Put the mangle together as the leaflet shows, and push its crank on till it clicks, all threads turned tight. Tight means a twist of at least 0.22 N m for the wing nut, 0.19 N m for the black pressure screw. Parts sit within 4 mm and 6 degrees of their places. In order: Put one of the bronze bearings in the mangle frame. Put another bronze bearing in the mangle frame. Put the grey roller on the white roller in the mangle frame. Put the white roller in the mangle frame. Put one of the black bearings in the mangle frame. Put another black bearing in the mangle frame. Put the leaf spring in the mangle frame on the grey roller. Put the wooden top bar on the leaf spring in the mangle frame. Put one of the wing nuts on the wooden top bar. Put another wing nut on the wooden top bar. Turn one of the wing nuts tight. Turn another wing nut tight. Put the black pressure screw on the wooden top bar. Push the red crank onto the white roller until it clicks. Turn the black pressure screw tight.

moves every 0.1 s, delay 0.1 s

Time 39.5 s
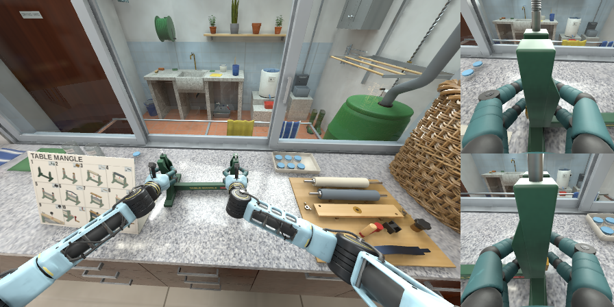C540 R505630368499538592600500501026t519479631i519521631m481521631r481478631e572609279 L430628368499538593600500500025t519520630i519479631m481478631r481521631e389600253

hold
Rt500501500
Lt499501502
hold
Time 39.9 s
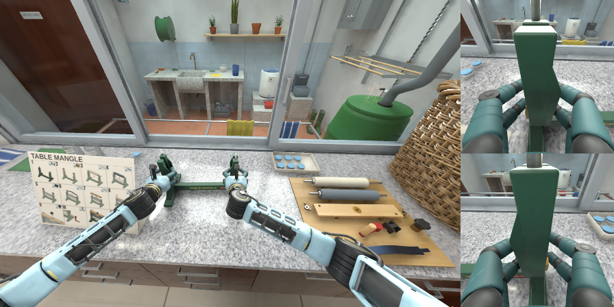C540 R505630368499538592600501501026t519479631i519521631m481521631r481478631e571610278 L430629368500537593600500500025t518520631i519479631m481478632r481521631e390602252

hold
Rt500488500i500512500m500474486r500527486 L499505501t500515502i500489500m500528486r500474486
R502503498t500483500i500514500m500478488r500523488e497505495 L499505500t500521501i500486500m500523488r500478488e504505500
Rt500481499m500480489r500521489 Lt500523501m500521489r500481489
Rt500490499m500482491r500519490 Lt500519499m500518490r500482490
Rt500499500m500484493r500517492 Lt500502499m500516492r500484492
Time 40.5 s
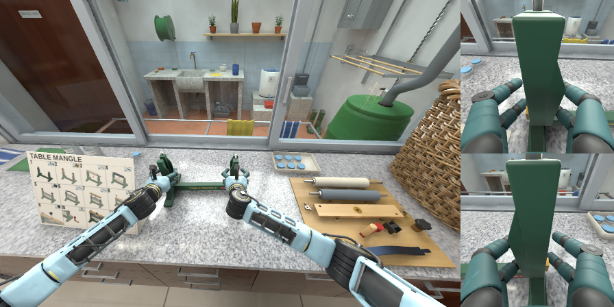C540 R505631367499539592600500501055t519462631i519533631m481522629r481478630e571611275 L430630367499539592600500501056t518539632i519467631m481478630r481523630e391602250

Rt500503501m500486494r500515493 Lt500495499m500514493r500486494
Rm500489495r500513494 Lt500492500m500512495r500488495
R501499495t500502500m500491496r500511495e497504495 L501498495m500510496r500490496e504504498
R501499490m500493497r500509497e497507491 L502497490m500507497r500492497e503505493
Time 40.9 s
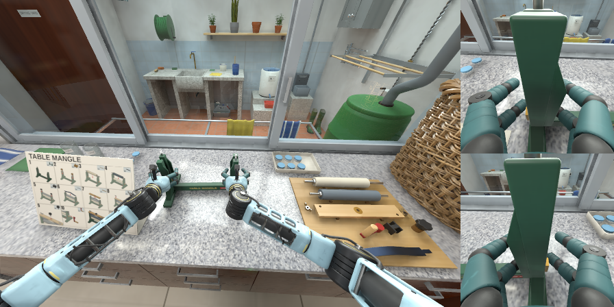C540 R505631367499539592600500500055t519464631i519534631m481522629r481477629e571611275 L430630367498539592600500502055t518537631i519465631m481478629r481523629e391603250

R501498484m500495498r500506498e498510486 L502496484m500505498r500494498e502506488
R502496474m500497499r500504499e500513481 L502494475m500503499r500496499e500505481
R503494467m500499500r500502500e500516474 L502494467m500501500r500499500e499505474
R504493459499499498500m500502501r500502499e503516470 L502493459499501502500m500499501r500500501e496502468
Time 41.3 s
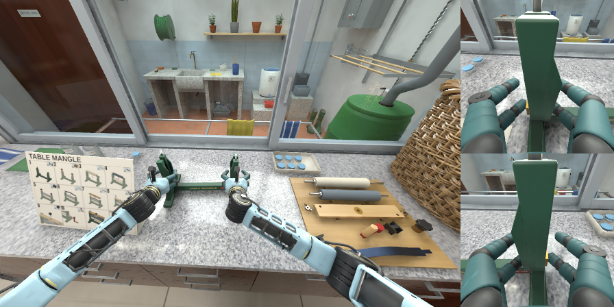C540 R505630362499539592600500501054t519465631i519535631m481523629r481473630e570615269 L430629362498539592600500502054t518535631i519465631m481477629r481526629e392605244

R508490454498498496500m500507502r500503499 L502492453498502504500m500497501r500499500e489493468
R511488456495495491500m500511502r500494501 L504492455495505509500m500490502r500505501
R516486462492492486500m500510502r500490502 L507492460492509513500m500489502r500509502
R524483468488486480500m500507501r500490502 L511492465487514520500r500509502
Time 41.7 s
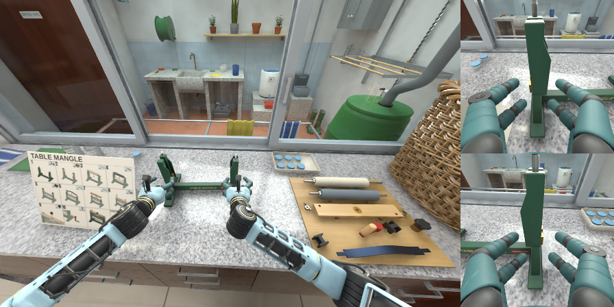C540 R507627350498542591600495504054t519465631i519535631m481529630r481474629e575618263 L431627349499542591600506498054t518535631i519465631m481472630r481527630e386600237

R530480472485481475500 L514491468484519524500r500506501
R536480473483476471500m500502500 L516490469482524528500
R539482473482473470500e546469513 L517491470480527529500m500498500r500502500
R541486474482470470500m500501500r500499500e549464511 L517491471480530529500
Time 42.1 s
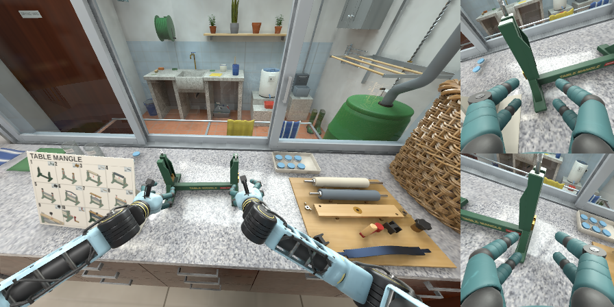C540 R516621339493557582592471528054t519465631i519535631m481534631r481466631e588612264 L435624339504557582592529475054t518535631i519465631m481466631r481534631e378587240

R543490474481468471500e550459506 L517490472480533528500
R544494474482465473500 L516490472481535526500
R544496473483464475500 L516490472482537524500
R544497473484462478500 L517490472483539521500
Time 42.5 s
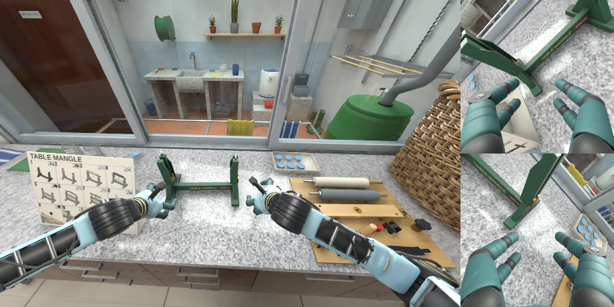C540 R529619331487574566563455563054t519465631i519535631m481535631r481465631e605599263 L440622329510575566565545438054t518535631i519465631m481465631r481535631e376579245

R543497474484462480500 L517491473484539519500
R539498477486465484500 L515492476486536515500
R534498480488469487500 L513493480488531512500
R526498485491476491500 L509495485491524508500
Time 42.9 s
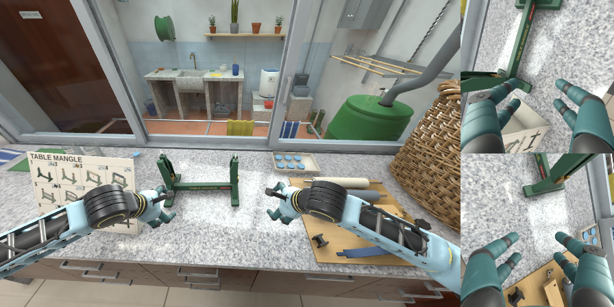C540 R542619322482587546522458588054t519465631i519535631m481535631r481465631e617584257 L445620321517587546524542413054t518535631i519465631m481465631r481535631e376579249

R518498489493483494500 L506496489493517506500
R510499494496490497500 L503497493496510503500
L502498496
R502499498
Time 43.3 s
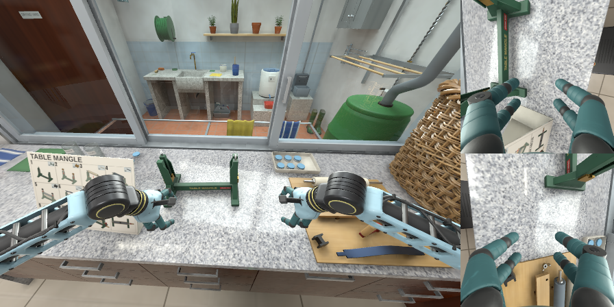C540 R548619319480591536502463593054t519465631i519535631m481535631r481465631e620578254 L447619317519591537504536407054t518535631i519465631m481465631r481535631e377579251

hold
hold
hold
hold
R500500499
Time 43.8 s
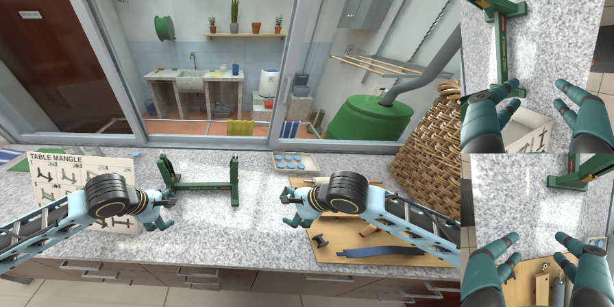C540 R548619319480591536501464593054t519465631i519535631m481535631r481465631e620578254 L447619317519591536504536407054t518535631i519465631m481465631r481535631e377579251

R499501500 L499501500
hold
hold
R500500499 L499500499
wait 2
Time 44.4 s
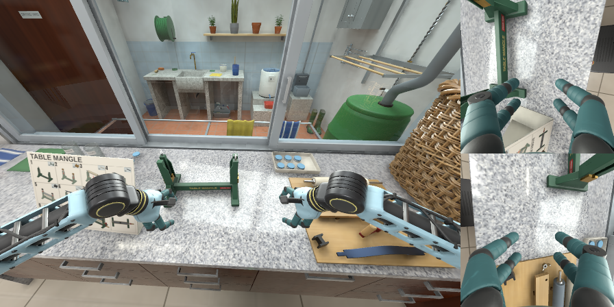C540 R548619319480591536501464593054t519465631i519535631m481535631r481465631e620578254 L447619318519591536504536407054t518535631i519465631m481465631r481535631e377579251

hold
B500497500
B498489499
B496478499
B495467498
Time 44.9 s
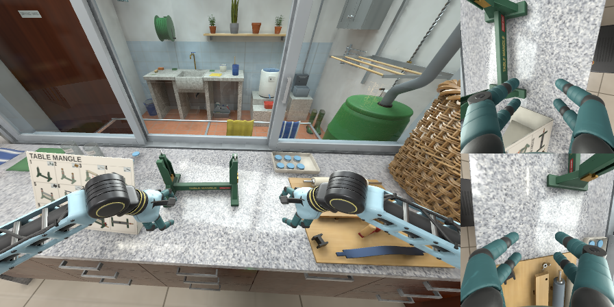C540 R549619319481591536501464593054t519465631i519535631m481535631r481465631e624578254 L448620317519591536504536407054t518535631i519465631m481465631r481535631e380579251

B493457498
B492448497
B491442497
B490439497
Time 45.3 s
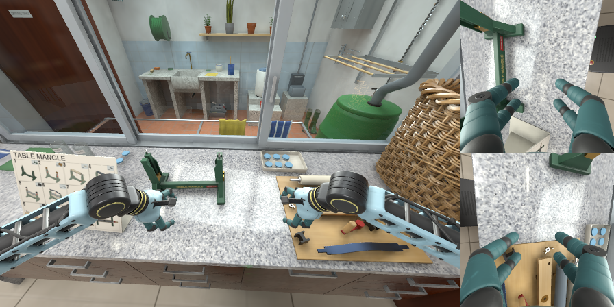C540 R548619319480591536501464593054t519465631i519535631m481535631r481465631e624578254 L448619317519591536504536407054t518535631i519465631m481465631r481535631e381579251

B489438497
B490440496
B491444496
B492450497
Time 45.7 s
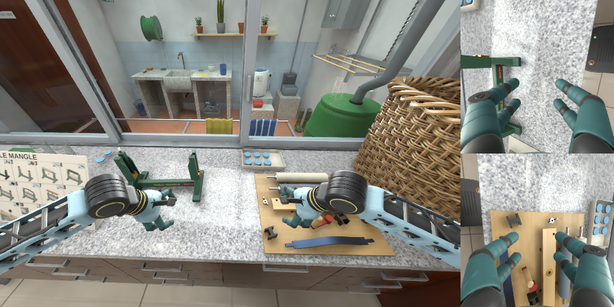C540 R548619319480591536501464593054t519465631i519535631m481535631r481465631e623578254 L447619318519591536504536407054t518535631i519465631m481465631r481535631e379579251

B493457498
B495467498
B497479499
B499491500
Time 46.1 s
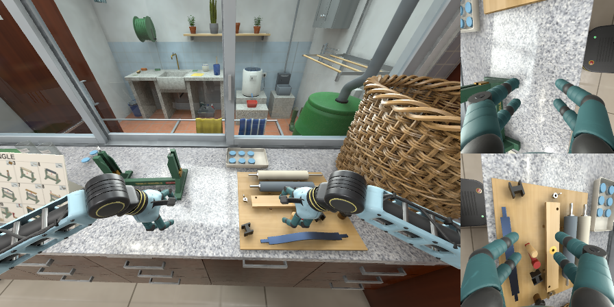C540 R547619319480591536501464593054t519465631i519535631m481535631r481465631e619579255 L446619318518591536504536407054t518535631i519465631m481465631r481535631e376579251

B500493500
B501486499
B502474499
B504462498
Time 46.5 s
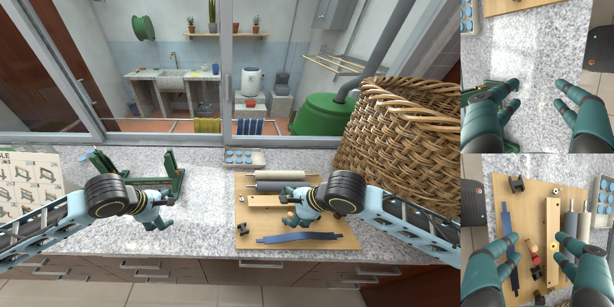C540 R549619319481591536501464593054t519465631i519535631m481535631r481465631e625578255 L448620318520591536504536407054t518535631i519465631m481465631r481535631e382579252

B505453497
B505446497
B505441497
B505439497
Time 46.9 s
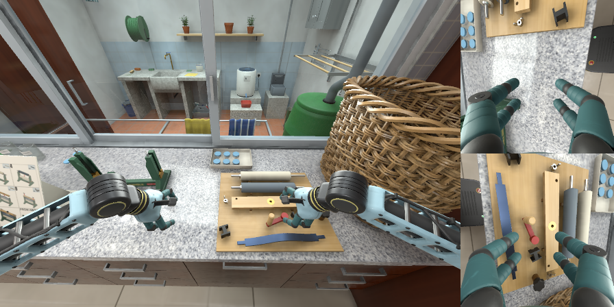C540 R548619319480591536501464593054t519465631i519535631m481535631r481465631e623578254 L447619318519591536504536407054t518535631i519465631m481465631r481535631e380579252

B505439497
B505442497
B505447498
B504454498
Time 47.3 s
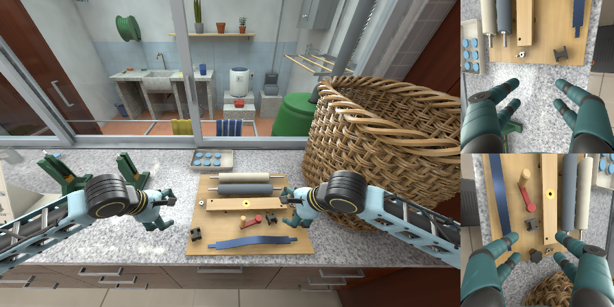C540 R548619319480591536501464593054t519465631i519535631m481535631r481465631e619578254 L447619318519591536504536407054t518535631i519465631m481465631r481535631e376579251

B503462498
B503473498
B502485499
hold
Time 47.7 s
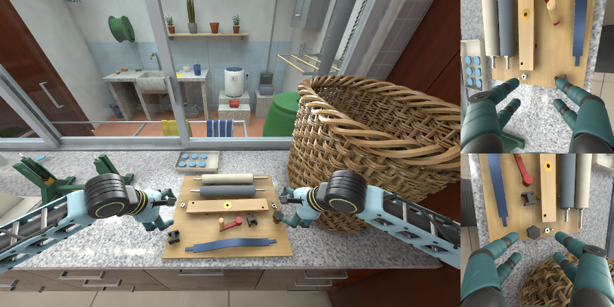C540 R547619319480591536501464593054t519465631i519535631m481535631r481465631e619579255 L446619317518591536504536407054t518535631i519465631m481465631r481535631e375579251

hold
hold
hold
hold
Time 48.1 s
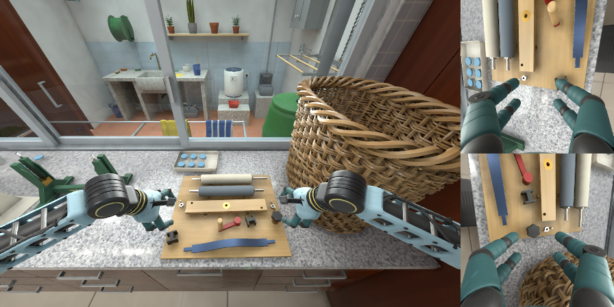C540 R548619319480591536501464593054t519465631i519535631m481535631r481465631e621578254 L447619318519591536504536407054t518535631i519465631m481465631r481535631e378579251

L506500503
L509502507499500500500
L515504514497500500500
L523507521496500500500
